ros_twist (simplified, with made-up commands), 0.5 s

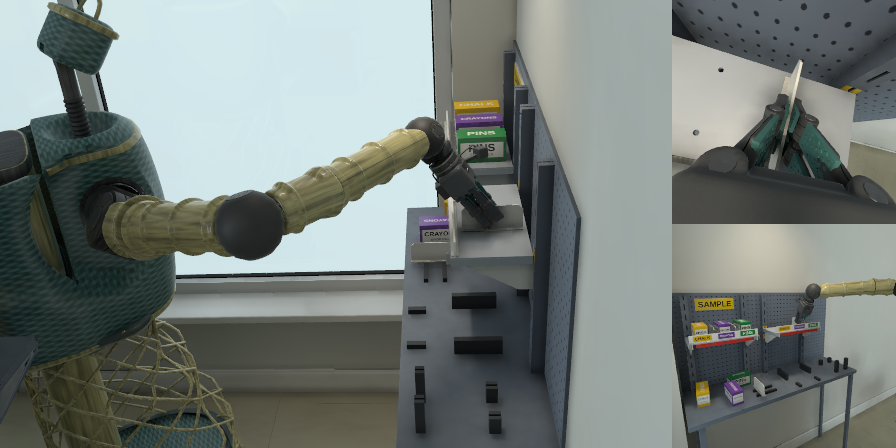R 795 -559 1097, 50 -29 -81, -50 -87 0, 2. Base. Camera -29 -1779 1898, 32 82 -48, 91 -40 -9

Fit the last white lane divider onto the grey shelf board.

twist: {linear: {x: -0.001, y: 0.000, z: 0.000}, angular: {x: -0.01, y: 0.01, z: 0.00}}
gripper: {position: 0.044}
cmd_vel: {linear: {x: 0.000, y: 0.000}, angular: {z: 0.000}}
